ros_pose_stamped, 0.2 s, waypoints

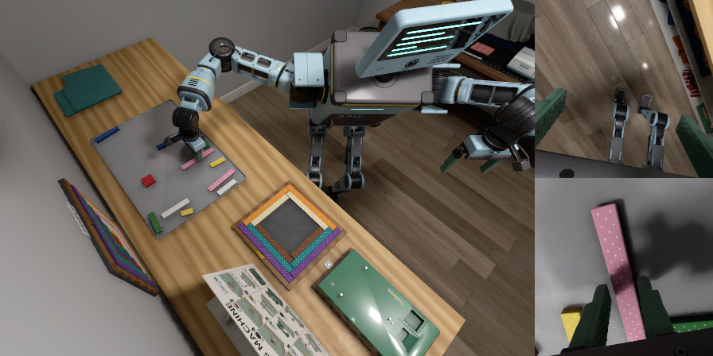R 239 -672 33, 1 0 -100, -76 -65 -1, 28. L 478 182 295, 0 0 -100, 0 -100 0, 110. Base. Camera 925 -419 948, -53 3 -85, 2 100 3
right_pose: {position: {x: 0.2389, y: -0.6720, z: 0.0326}, orientation: {x: -0.908, y: 0.419, z: -0.004, w: 0.003}}
right_gripper: {position: 0.0277}
left_pose: {position: {x: 0.4783, y: 0.1825, z: 0.2951}, orientation: {x: 1.000, y: 0.000, z: 0.000, w: 0.000}}
left_gripper: {position: 0.1100}
base: {forward: 0.0000, left: 0.0000, turn_left: 0.000}

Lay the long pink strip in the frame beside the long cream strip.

right_pose: {position: {x: 0.2389, y: -0.6720, z: 0.0216}, orientation: {x: -0.908, y: 0.420, z: -0.004, w: 0.003}}
left_pose: {position: {x: 0.4784, y: 0.1824, z: 0.2950}, orientation: {x: 1.000, y: 0.000, z: 0.000, w: 0.000}}
base: {forward: 0.0000, left: -0.0004, turn_left: 0.000}
